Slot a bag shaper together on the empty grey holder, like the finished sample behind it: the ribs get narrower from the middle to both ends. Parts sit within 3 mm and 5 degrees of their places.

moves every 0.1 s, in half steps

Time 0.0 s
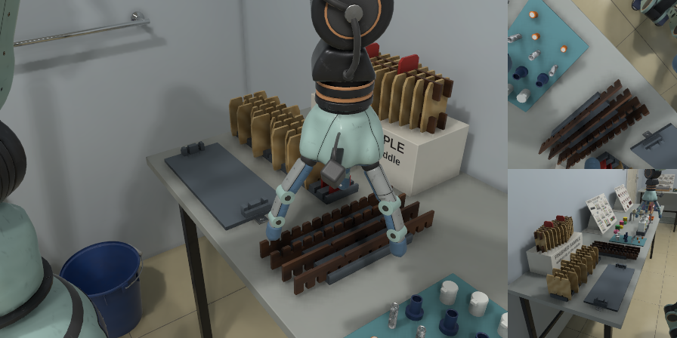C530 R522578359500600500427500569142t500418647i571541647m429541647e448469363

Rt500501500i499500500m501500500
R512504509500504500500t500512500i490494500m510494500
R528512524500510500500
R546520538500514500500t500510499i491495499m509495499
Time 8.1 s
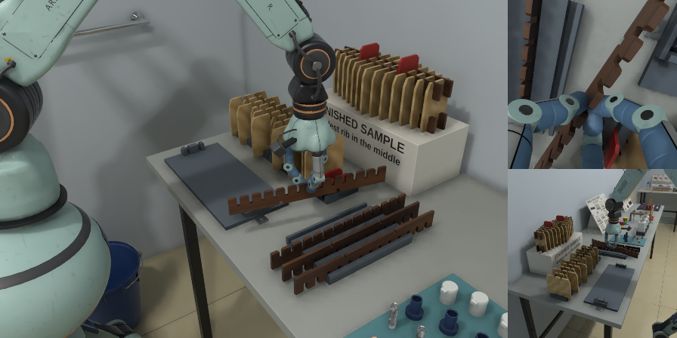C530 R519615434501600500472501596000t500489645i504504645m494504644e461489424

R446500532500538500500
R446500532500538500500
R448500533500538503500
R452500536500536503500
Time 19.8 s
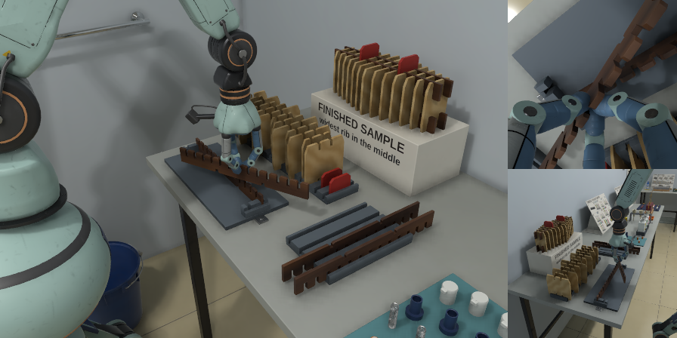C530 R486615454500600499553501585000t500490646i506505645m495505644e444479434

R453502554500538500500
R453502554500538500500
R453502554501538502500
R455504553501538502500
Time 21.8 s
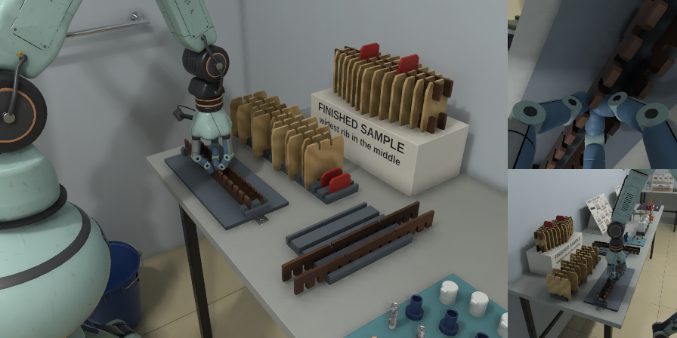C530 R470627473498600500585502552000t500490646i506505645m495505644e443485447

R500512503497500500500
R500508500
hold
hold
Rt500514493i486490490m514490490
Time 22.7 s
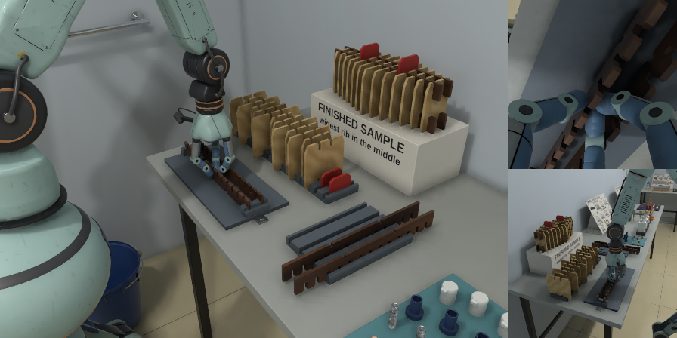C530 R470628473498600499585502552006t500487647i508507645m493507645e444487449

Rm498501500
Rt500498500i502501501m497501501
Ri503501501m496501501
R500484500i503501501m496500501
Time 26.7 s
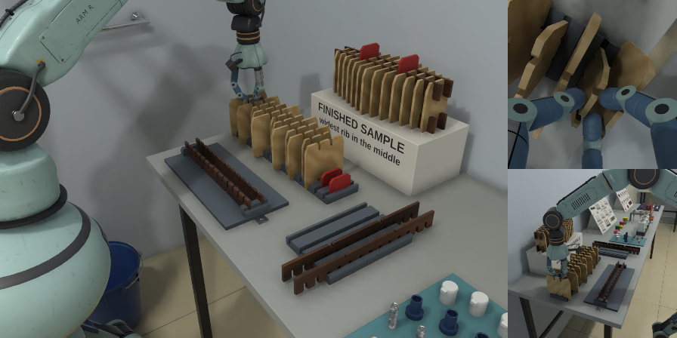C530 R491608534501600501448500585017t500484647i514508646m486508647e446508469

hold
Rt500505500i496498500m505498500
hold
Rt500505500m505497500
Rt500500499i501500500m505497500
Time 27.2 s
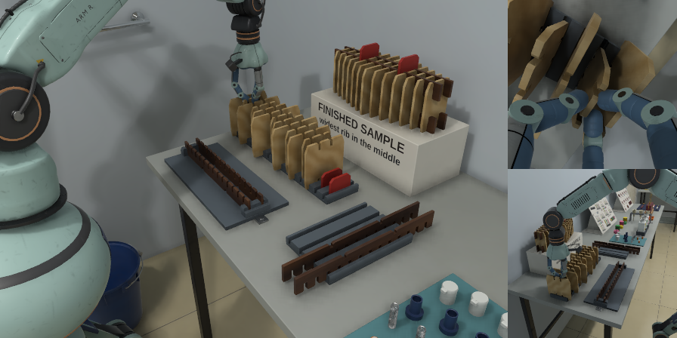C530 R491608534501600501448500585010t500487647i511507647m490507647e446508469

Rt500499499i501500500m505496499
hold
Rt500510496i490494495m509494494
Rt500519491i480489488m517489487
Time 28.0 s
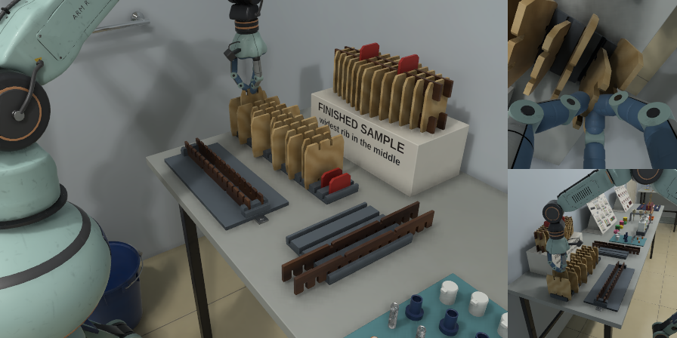C530 R490599533501600501448500585001t500489646i506505644m496505645e445505468

R471406481
R463404477497500500500
R457410472
R443430460i480487484m519483483
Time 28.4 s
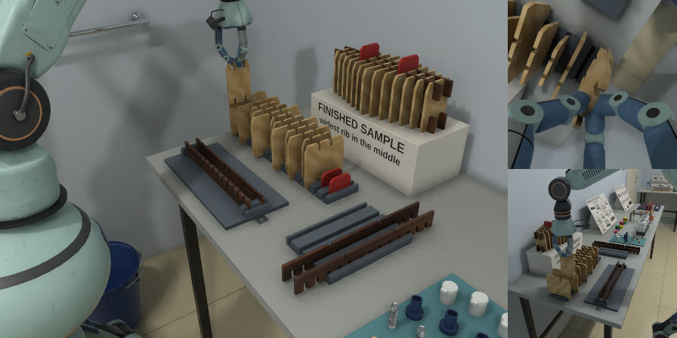C530 R483581529501600500448501585001t500489646i506505644m496505645e437491460

R431452446
R422476438497500500500
R418494436
R421520439
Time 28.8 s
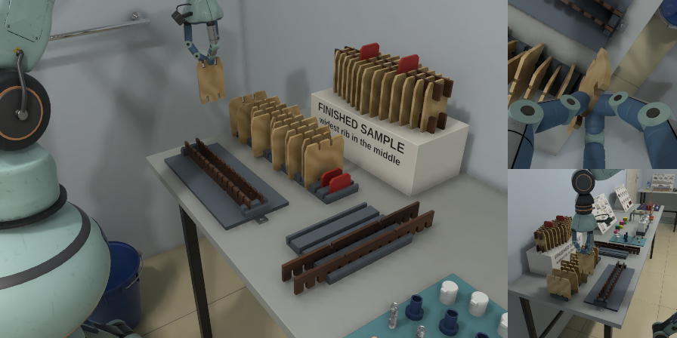C530 R464576515502600500448501585001t500489646i506505644m496505645e427477447

R427542444
R446568460t501521488m518482483
R465584476
R479580485t500520488m522485481
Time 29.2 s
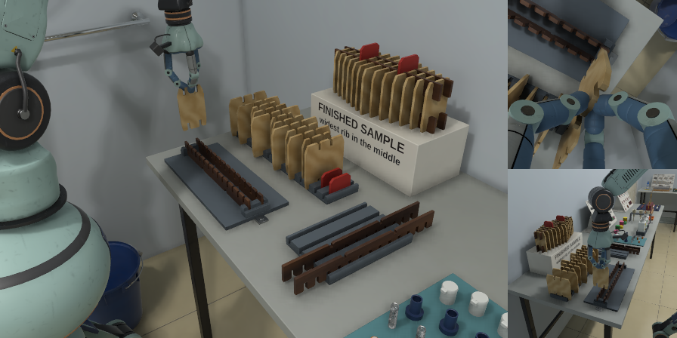C530 R454591507502600499448502585001t500489646i506505644m495505645e423475445

R488558491
R494532495
hold
hold
hold
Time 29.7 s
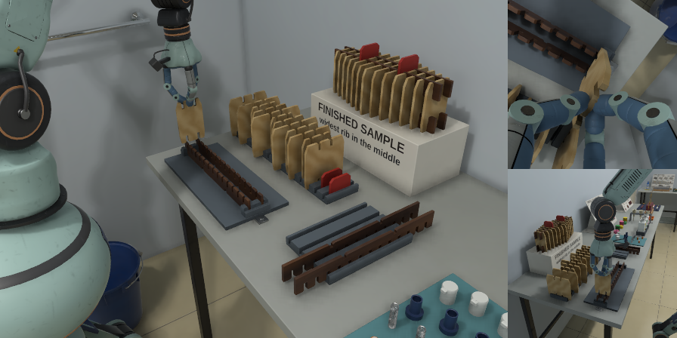C530 R453597506502600499448502585001t500489646i506505644m496505645e424477448

R501512502
R502526503499500498500
R501530502
R500528500
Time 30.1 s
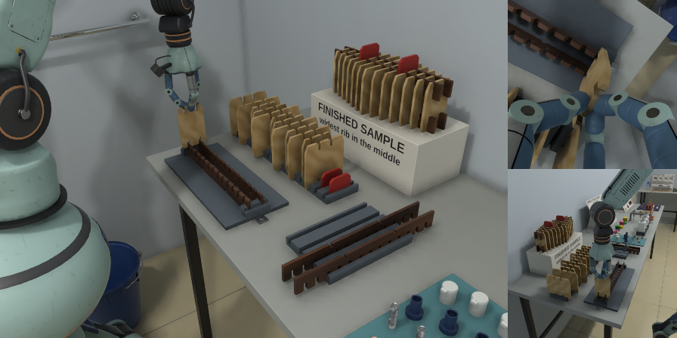C530 R453602507502600498448503585001t500489646i506505644m496505645e426479450

R500524500
R500520500
R500516500
R502512499501500502500
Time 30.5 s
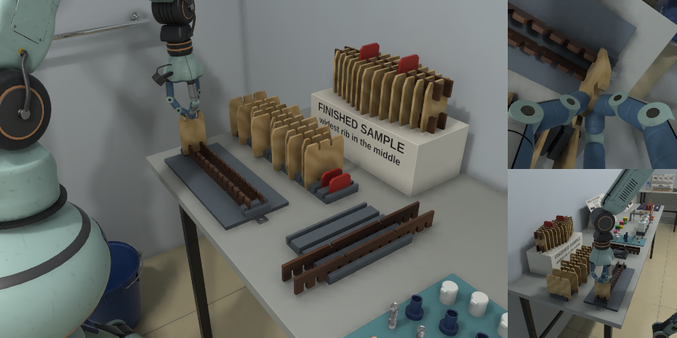C530 R453606507502600498448503585001t500489646i506505644m496505645e427481453

R500506497
hold
R500500500
hold
Rt500516492i484490489m517488487
Rt500505497i494496496m506496496
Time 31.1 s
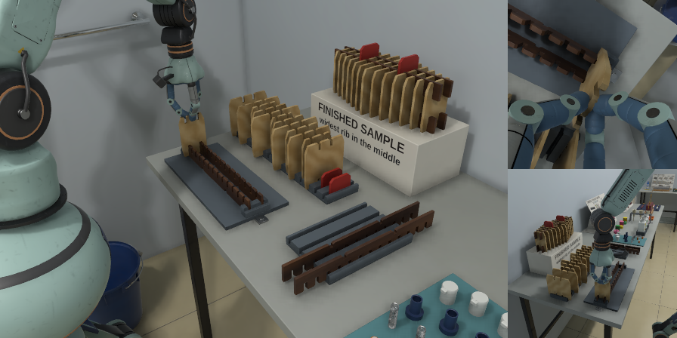C530 R453607506502600499448502585002t500489646i506505644m496505645e427481453

Rt500499500i501500500m499500500
Rt500497500i503501500m497501500
Rt500497500i502501500m497502500
hold
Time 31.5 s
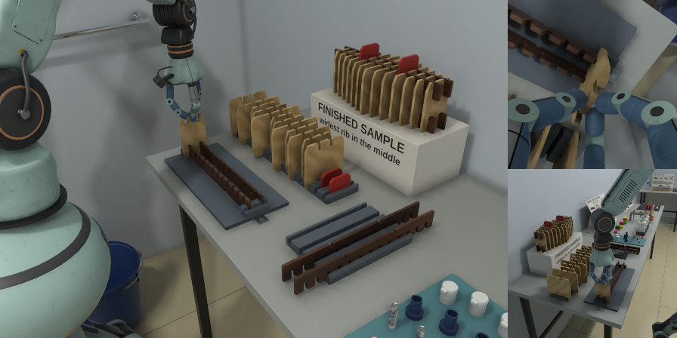C530 R453607506502600499448502585008t500485647i509507645m493507646e427481453

hold
Ri502501500m496502500
R500496500i504501501m495501500
R501474502t500499500m495501501
R510452503i503501502
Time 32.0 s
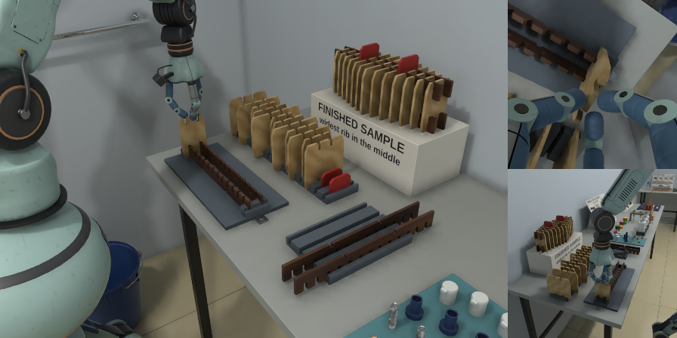C530 R453605507502600499448502585014t500484647i512507645m488508646e427480452

R539460513i502501501m498500501
R573484526
R591500533501500502500
R594506533
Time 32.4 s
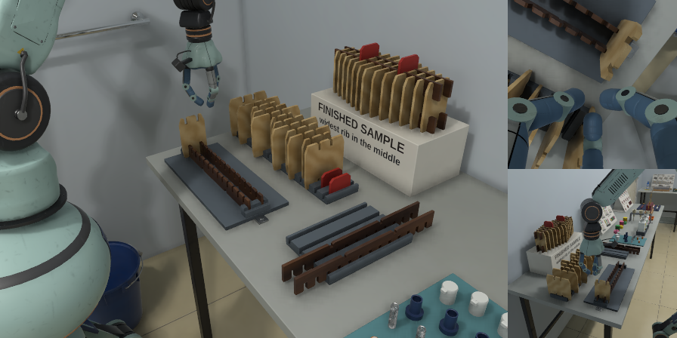C530 R467600511501600499448501585016t500484647i514508646m486508647e432483453

R594508533
R591508533
R591508533502500499500
R587506530
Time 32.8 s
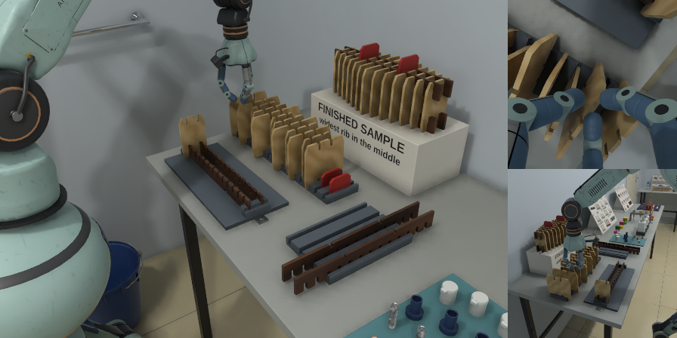C530 R487601518500600500448501585017t500484647i514508646m486508647e442493459

R571506525
R553504518502500499500
R526502508
hold
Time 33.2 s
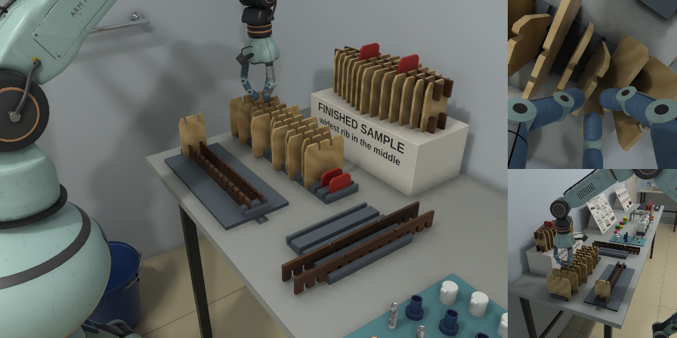C530 R499602522500600500448500585017t500484647i514508646m486508647e448501462

R500500500
hold
R498502501
R498514501
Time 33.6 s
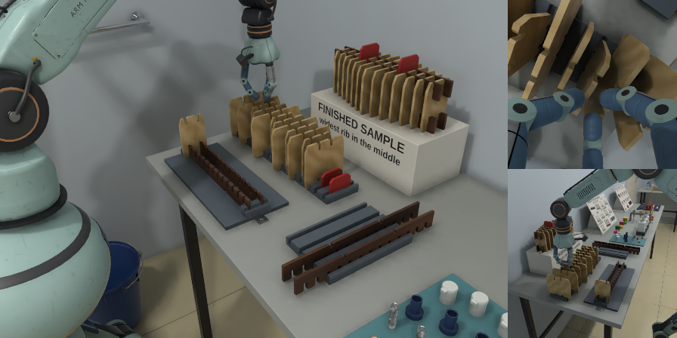C530 R499602522501600500448500585017t500484647i514508646m486508647e448501462

R500526500
R500530500
R500526500
R500516500
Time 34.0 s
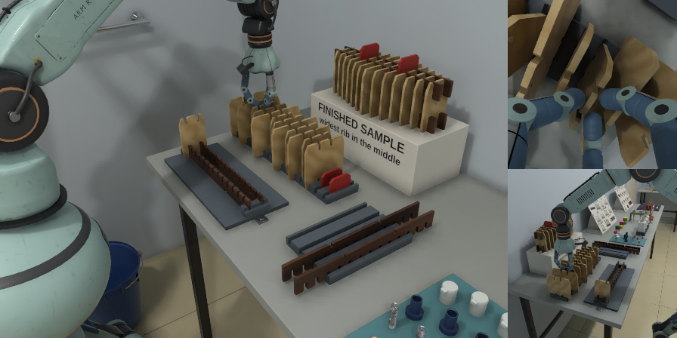C530 R499608522501600500448500585017t500484647i514508646m486508647e449504463

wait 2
R500500500
Rt500505500i496497500m504497500
hold
Rt500505500m505497500
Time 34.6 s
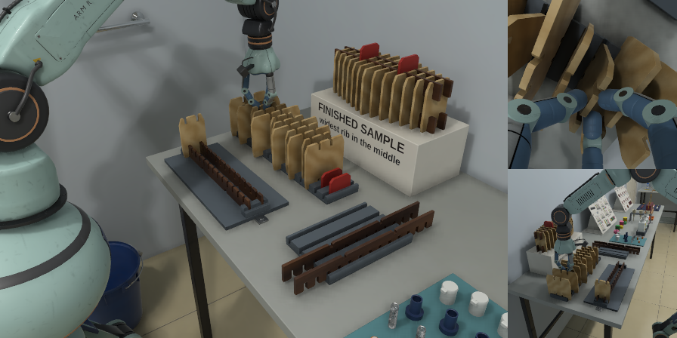C530 R499608522501600500448500585012t500486647i512507647m488507647e449504463

Rt500500499m505497500
Rt500500499i501500500m506496499
Ri501500500m506496499
Rt500507498i494496497m506496496
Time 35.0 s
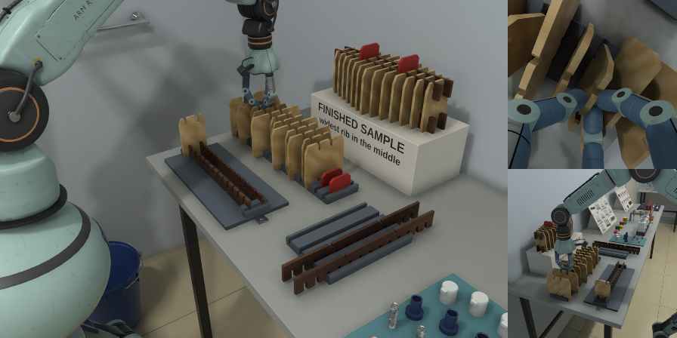C530 R499608522501600500448500585008t500486647i511506647m493505648e449504463

Rt500515493i484491490m514491489
Rt500522488i476486483m520486482
Rt500522487i477486482m521484482
R500494500
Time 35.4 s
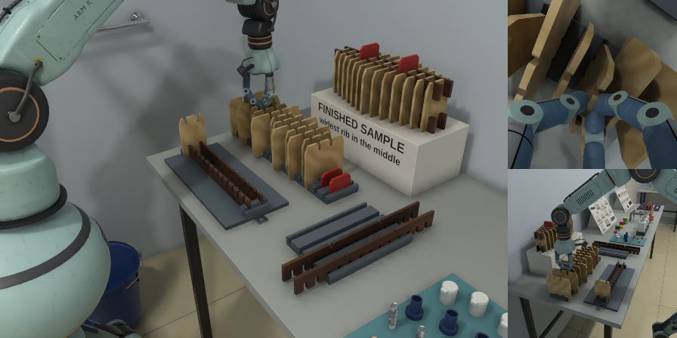C530 R499608522501600500448500585001t500488646i507505645m496505645e449504463

R499470498
R495440496
R483418490m520484482
R471406484m522485481
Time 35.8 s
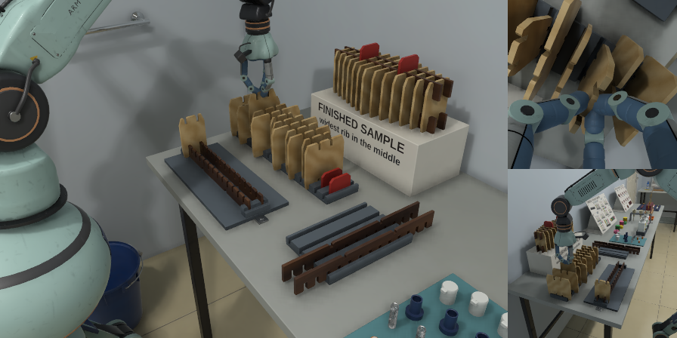C530 R497597521501600501448500585001t500489646i506505644m496505645e446497460

R463404477
R455410473497500500500
R436428467
R418452463
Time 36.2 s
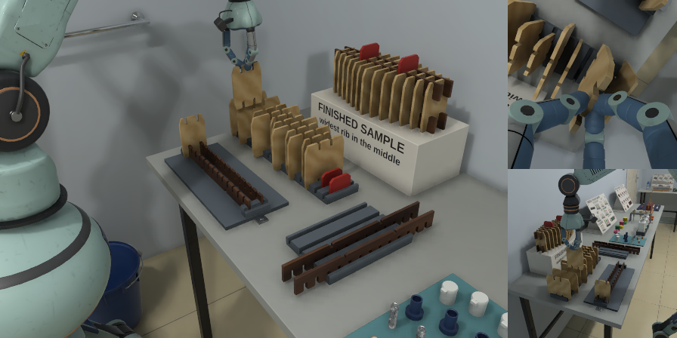C530 R486578515502600500448501585001t500489646i506505645m496505645e436484451

R408476459
R405496458496500501500
R408518459
R416542463
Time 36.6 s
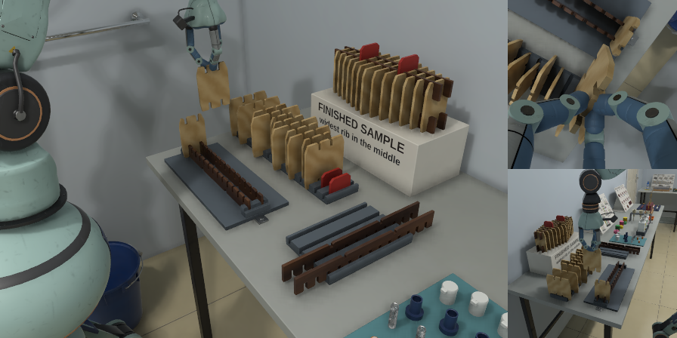C530 R466577506502600499448502585001t500489646i506505645m496505645e425474441

R440568472
R464584482
R479578488
R487560492
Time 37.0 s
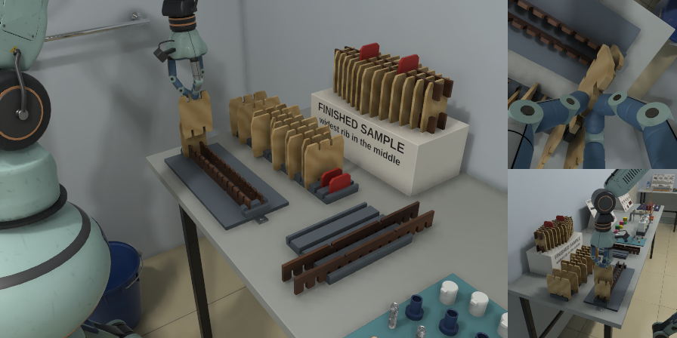C530 R457593502502600498448503585001t500489646i506505645m496505645e424475444

R494530495
hold
hold
hold
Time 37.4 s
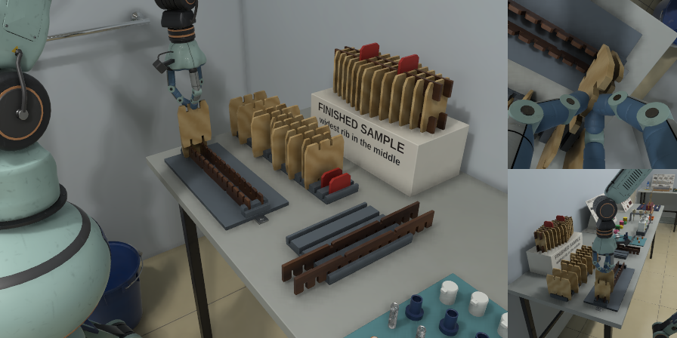C530 R456597501502600498448502585001t500489646i506505645m496505645e425476445

R501514502
R501528502
R501530502500502500500
R500528500
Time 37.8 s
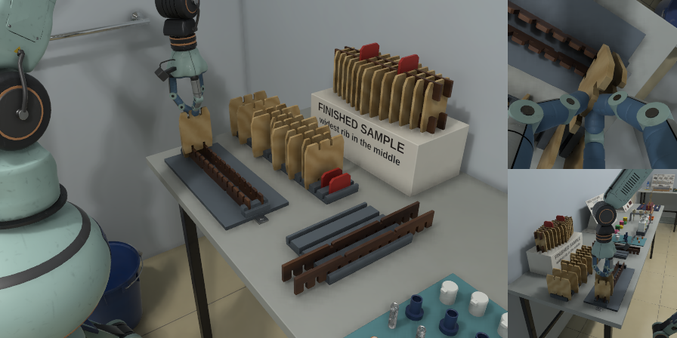C530 R456602502502600498449502586001t500489646i506505645m496505645e427478448

R499524498
R499520498
R502516499
R502512499
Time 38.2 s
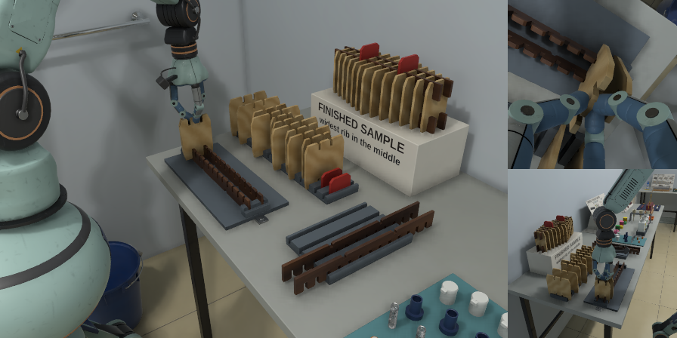C530 R456607501502600498449502586001t500489646i506505645m496505645e428479450

R500506500503500500500
R500502500
R500500500500500500500
R500500500
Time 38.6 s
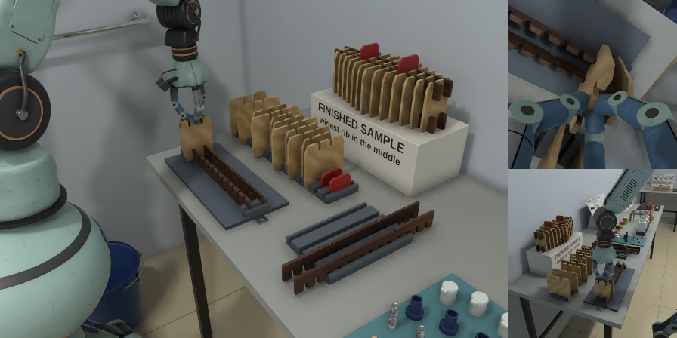C530 R456607501501600499449501586001t500489646i506505645m496505645e428480450

Rt500516491i483489488m517488486
Rt500505497i494496496m506496496
Rt500499500i501500500m499500500
Rt500497500i503502500m497501500
Rt500496500i503502500m497502500
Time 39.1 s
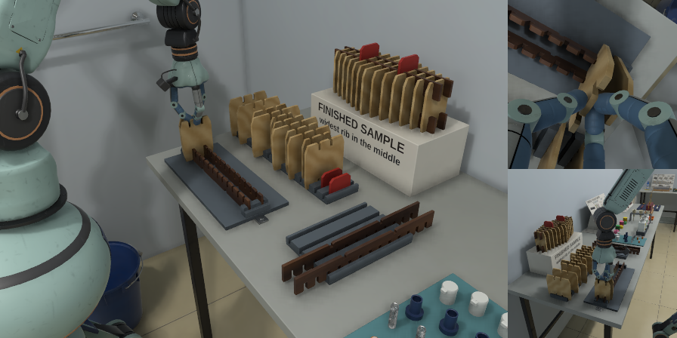C530 R456607501501600499449502586006t500486647i508506645m494506646e428480450

hold
Rt500499500m498501500
Ri502501501m495502501
R500494500i503501501m495501501
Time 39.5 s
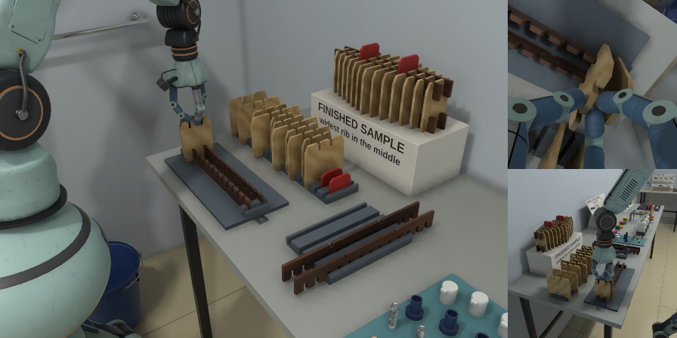C530 R456607501501600499449502586011t500483647i510507645m491507646e428480450

R506470501i503501501m495501500
R519448499i503501501m497500500
R556460496
R594488496
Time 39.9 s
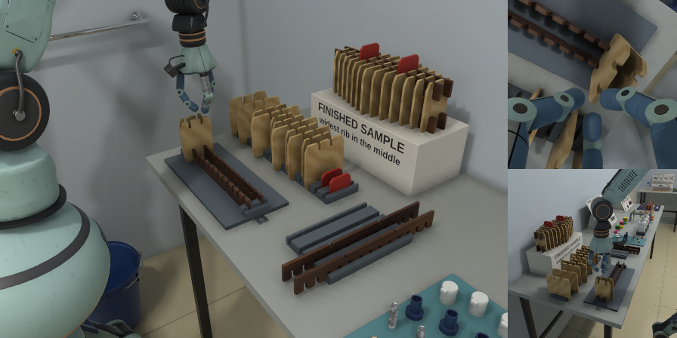C530 R462599501502600499449501586016t500484647i514508646m486508646e428478447

R612504497501498502500
R614508496
R611508493
R611506493
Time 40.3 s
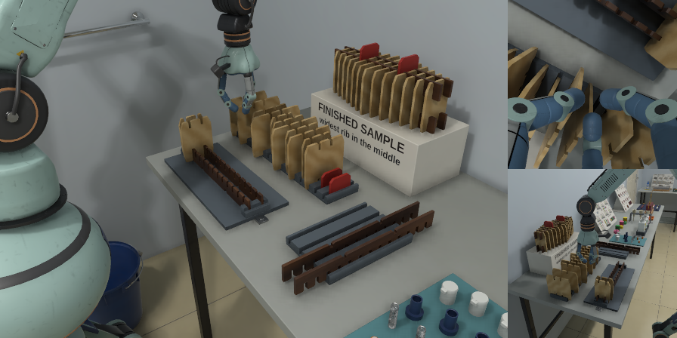C530 R489600499500600500448500585017t500483647i514509646m486508646e440484449

R614506496
R608508498
R586506496
R565504497502500499500
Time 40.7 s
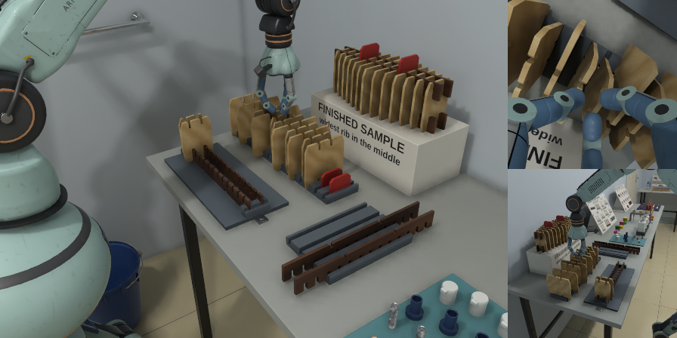C530 R509602499500600500448500585017t500483647i514509646m486508646e452494451

R533502498
R512500499
hold
hold
R498516501
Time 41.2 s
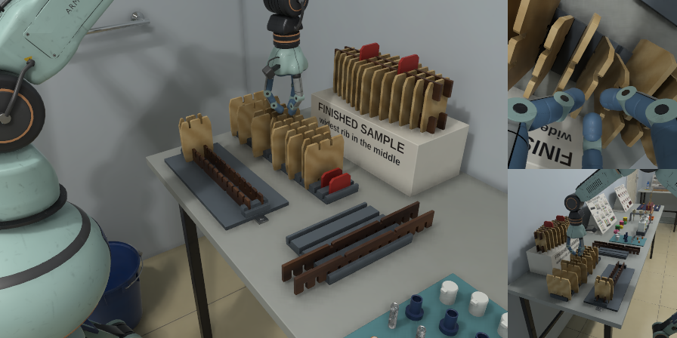C530 R514602498501600500448500585017t500483647i514509646m486508646e454496451

R498528501
R500532500
R500528500
R500516500
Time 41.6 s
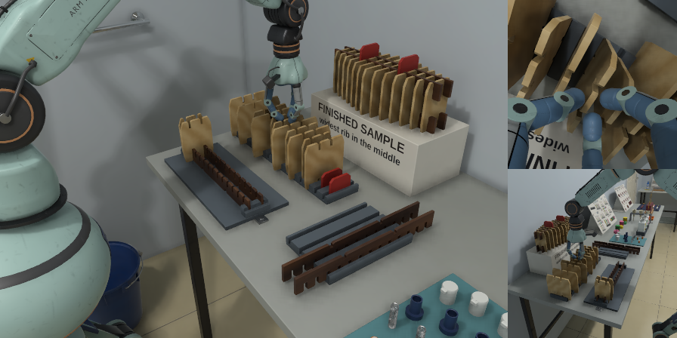C530 R513608498500600500448500585017t500483647i514509646m486508646e456499452

R500504500
R500500500
hold
Rt500505500i496497500m504498500
hold
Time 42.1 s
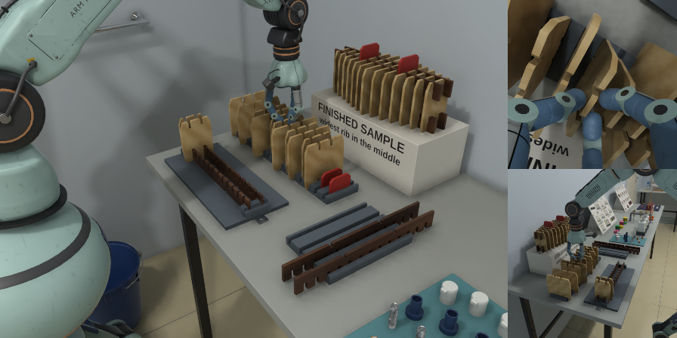C530 R513609498501600500448500585013t500486647i512507647m488507647e456499452

Rt500505500i496497500m504498500
Rt500500499m504497500
Ri501500500m504497500
Ri501500500m505496500
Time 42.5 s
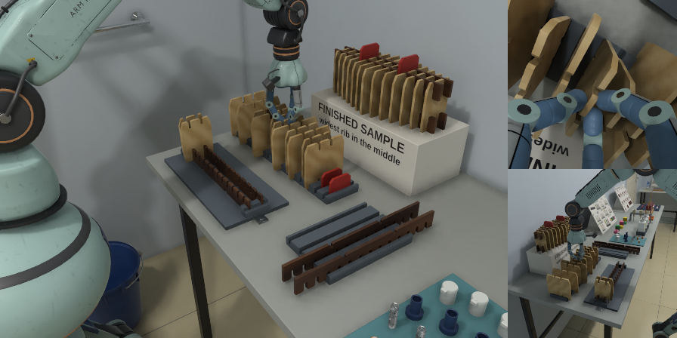C530 R513609498501600500448500585009t500486647i511506647m491506647e456499452

Ri499499499m501499499
Rt500510496i488493494m510494493
Rt500517491i479488486m518488485
Rt500522487i476486481m522485481
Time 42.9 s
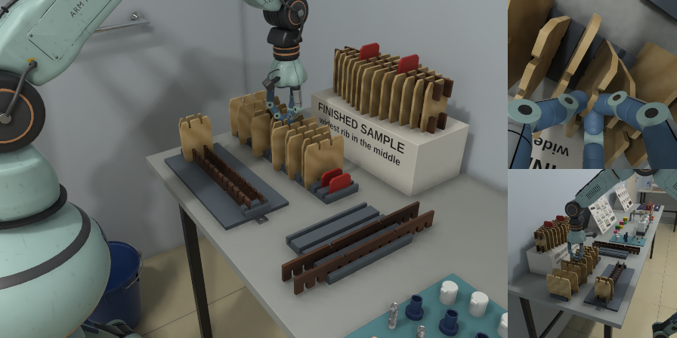C530 R513609498501600500448500585002t500488646i506505645m495504645e456499452

R500494500
R499470498t500520489m522486482
R495442496t500519489i479487483
R483420490
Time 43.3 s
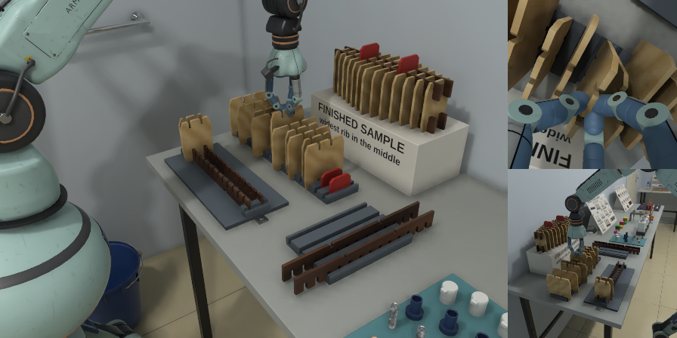C530 R512600498501600500448500585001t500488646i506505644m495505645e454496451

R473408483
R465406479
R457410482497500500500
R437428489
